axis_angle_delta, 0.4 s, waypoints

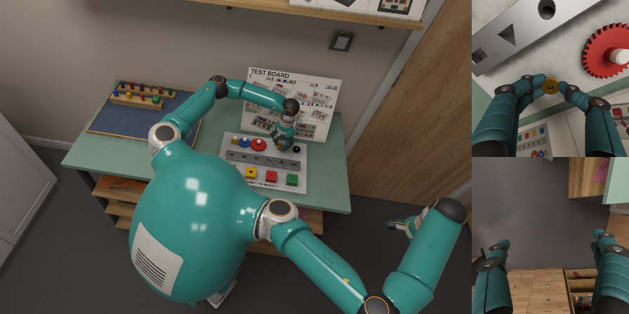R 272 -555 1013, 0 0 -100, 89 46 0, 126, tips 0 -75 146, 12 74 147, -12 74 147. L 520 -21 845, 0 -1 -100, 5 100 -1, 17, tips 0 19 145, 12 -15 146, -12 -15 146. Base. Camera -279 -306 1824, 50 33 -80, 60 -80 5

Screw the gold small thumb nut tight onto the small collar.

right position: 0.0 0.0 0.0; index: 0.0 0.0 0.0; middle: 0.0 0.0 0.0
left position: 0.0 0.0 -0.1; rotation: 0.01 -0.01 -1.00 28.3; gripper: 0.4; thumb: 0.0 -2.3 -1.0; index: 0.0 1.9 -0.8; middle: 0.0 2.0 -0.9
base: 0.0 0.0 0.0
